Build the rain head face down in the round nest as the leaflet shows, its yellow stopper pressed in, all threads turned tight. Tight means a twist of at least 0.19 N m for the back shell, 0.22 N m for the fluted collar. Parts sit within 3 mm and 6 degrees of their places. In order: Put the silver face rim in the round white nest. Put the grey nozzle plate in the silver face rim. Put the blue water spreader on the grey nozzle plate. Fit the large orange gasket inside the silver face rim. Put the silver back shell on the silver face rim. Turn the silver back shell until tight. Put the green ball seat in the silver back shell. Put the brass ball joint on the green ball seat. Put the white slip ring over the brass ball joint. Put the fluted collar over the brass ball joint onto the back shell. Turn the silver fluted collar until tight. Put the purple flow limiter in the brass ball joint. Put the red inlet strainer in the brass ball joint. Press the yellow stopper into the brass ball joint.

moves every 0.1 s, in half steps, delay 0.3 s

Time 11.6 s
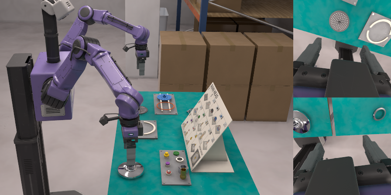C525 R488678510500600500514500401094e444599577 L498673711500600500514500401094e422601744

hold
B505500497
B516500489
B531499478
R508504499 B544499469
R510506498 L513506498 B554498464
B557498462
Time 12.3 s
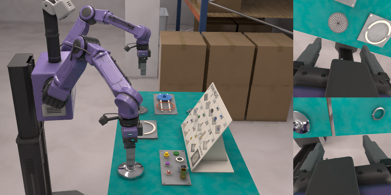C525 R488678508501600500512500401094e446599577 L502672710501600500512500401094e426601744

B554498463
B547499470
B536499477
B520500486
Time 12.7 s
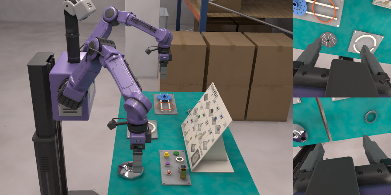C525 R496679499500600500501500400094e459599572 L532673697500600500501500400094e457601740

R496496502
R493496502
hold
hold
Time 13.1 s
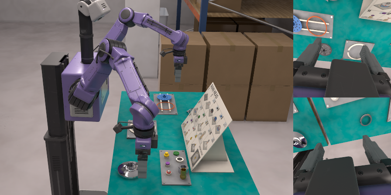C525 R500679493499600500495500400094e469599568 L548674689499600500495500400094e479601736

hold
hold
hold
hold
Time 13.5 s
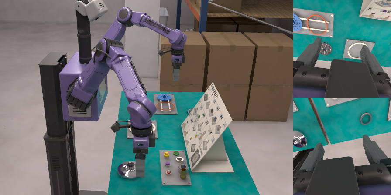C525 R499678494500600500495500400094e469599568 L546673690500600500495500400094e478601736

hold
hold
hold
L513518506500500500470
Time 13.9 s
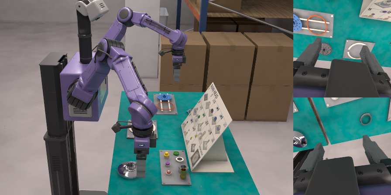C525 R499678494500600500495500400094e469600568 L546673690500600500495500400094e478601736

L526538512
L548570524
L567594530
L580612536
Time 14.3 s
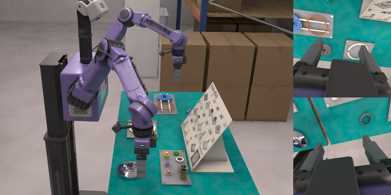C525 R499679494500600500495500400094e469600568 L547674690500600500495500400071e479601736

L586620538e576572495
L585622540e576582495
L585622540
L585622540
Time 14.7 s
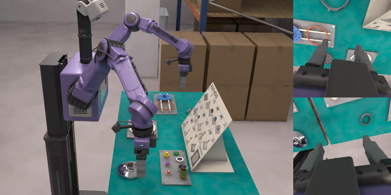C525 R499679494500600500495500400094e469600568 L558688694499600500495500400064e487607734

L583622538
L578616536
L566606531
L548586524
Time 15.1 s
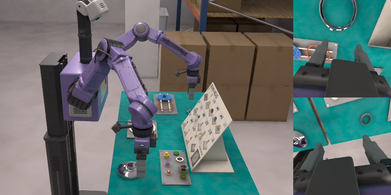C525 R499678494500600500495500400094e469599568 L571707700499600500495500400064e499620733

L532564515
L518538507
hold
hold
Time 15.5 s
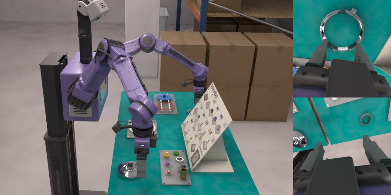C525 R499679494500600500495500400094e469599568 L581724705499600500495500400064e507635728

hold
hold
L503512500
L504524498
L504534498
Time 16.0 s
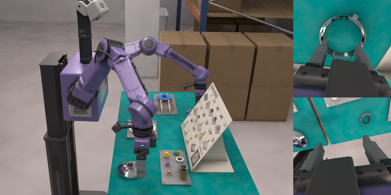C525 R499679494500600500495500400094e469599568 L583727705500600500495500400064e509640727

L503536500
L503532500
L500526500
hold
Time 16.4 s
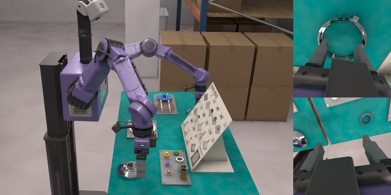C525 R499679494500600500495500400094e469600568 L583731705500600500495500400064e509642726

L500508500
hold
hold
hold
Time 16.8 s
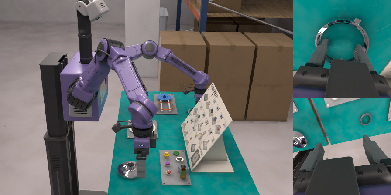C525 R499679494500600500495500400094e469600568 L583735705500600500495500400064e510645726

L500500500500500500529
hold
hold
hold
L500496500
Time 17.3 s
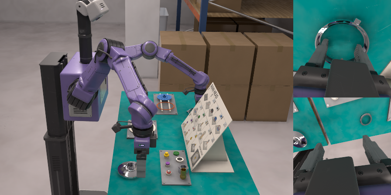C525 R499679494500600500495500400094e469600568 L584735705500600500495500400072e510645726

L500484500
L496468499500502500500e495482512
L478450494500512500500
L454440489500522500500
L419446480500534500500
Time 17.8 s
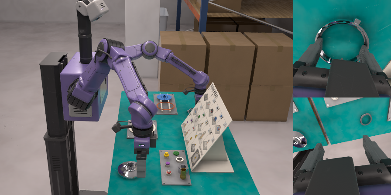C525 R499679494500600500495500400094e469600568 L584734705500600500495500400090e510645726

L389460472500544500500
L369476468499550502500e448418553
L360488463499552502500e448432550
L358496458500552503500e450442542
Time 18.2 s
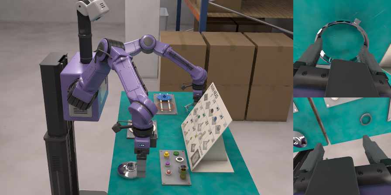C525 R499679494500600500495500400094e469600568 L578726703500600500485500401090e507635730

L359498451500554503500e457450528
L362500443500554503500e463456515
L367500434499554502500e470462503
L372500425500552500500e481468489
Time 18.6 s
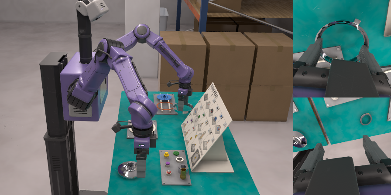C525 R499679494500600500495500400094e469600568 L557723698501600500459500409090e499623738

L377500416500552500500e490472475
L383500409500552503500
L390500401500552503500
L394502397500552503500
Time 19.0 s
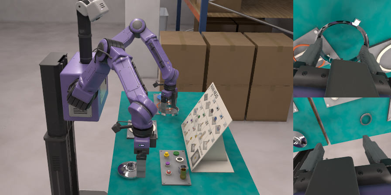C525 R499679494500600500495500400094e469600568 L536723689501600500434500424090e493616739

L398504395499552502500e514492430
L404508400499550502500e515498428
L412512410499546502500e517504429
L434518432499534502500e514508438
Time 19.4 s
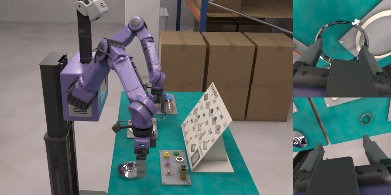C525 R499679494500600500495500400094e469599568 L518723674500600500416500446090e493613731

L456522453499522502500e514510454
L476518476499512502500e511510472
Le506506487
L497504497
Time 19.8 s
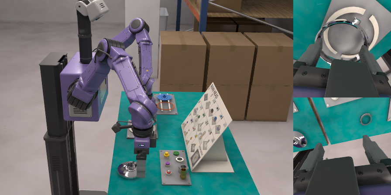C525 R499679494500600500495500400094e469600568 L504725659500600500405500469090e495612720

hold
hold
hold
L500506500
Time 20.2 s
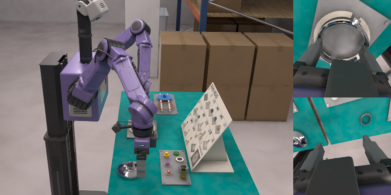C525 R499679494500600500495500400094e469599568 L501727656500600500403500474090e497613716

L502510501500498500500
L502514501
L500516500
L500516500
L500514500
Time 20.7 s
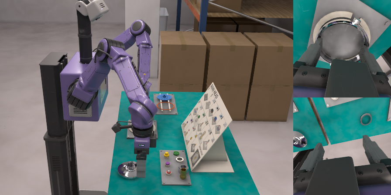C525 R499679494500600500495500400094e469599568 L501728656499600500403499474090e497614716

L500512500
L500512500
L500512500
L500510500
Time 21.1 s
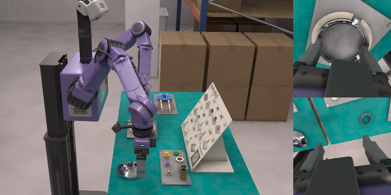C525 R499679494500600500495500400094e469599568 L501731656499600500404499474090e498615714

hold
hold
hold
L500502500500500500490
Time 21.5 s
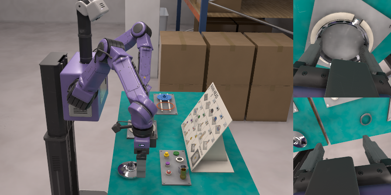C525 R499679494500600500495500400094e469599568 L501732656499600500404499474090e498616713

L500502500500500500490
L500502500500500500490
L500500500500500500497
hold
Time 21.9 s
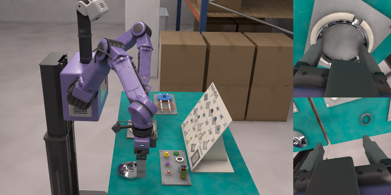C525 R499679494500600500495500400094e469599568 L501733656500600500404500474080e498615713

hold
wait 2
L500478503500496500460
L502458510500486500460e482480532
L510444540500466500460e468464557
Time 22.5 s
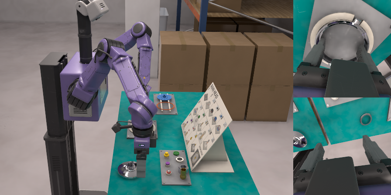C525 R499679494500600500495500400094e469599568 L501733656500600500404500474077e498616712

L515444577500446500487e454456580
L523456610500428500500e444454592
L526470632500418500500e437460596
L529484643500412500500e437470594
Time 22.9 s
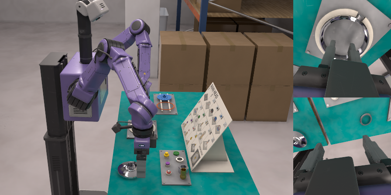C525 R499679494500600500495500400094e469600568 L502727659500600500407500464028e496613717

L531492647502410501500e436476588
L530498648502410501500e437482581
L530502648502410501500e439488569
L526506640502414501500e447492557
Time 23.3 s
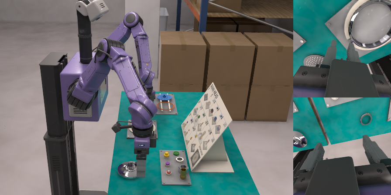C525 R499678494500600500495500400094e469600568 L507722680500600499431500427028e487606732

L525510626502424501500e459496544
L518516595503442500500e476500527
L513520564503462500500e494502510
L508516536
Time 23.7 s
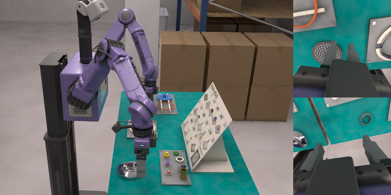C525 R499678494500600500495500400094e469600568 L512722702499600499473499404028e478604745

L504510517501490498500
hold
L500502503
hold
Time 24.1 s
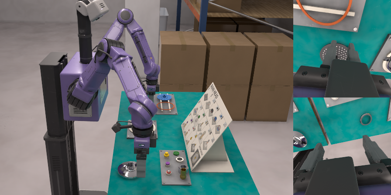C525 R499679494500600500495500400094e469600568 L514725712499600499494499400028e475605748

hold
B496500500
B483500500
B468500501
B458500503
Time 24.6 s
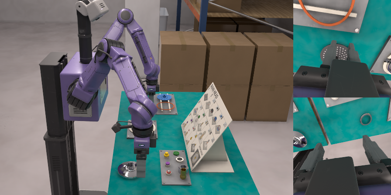C525 R499679494500600500495500400094e469600568 L514725713500600500495500400028e475604748

B459500504
B468500504
B484500503
hold
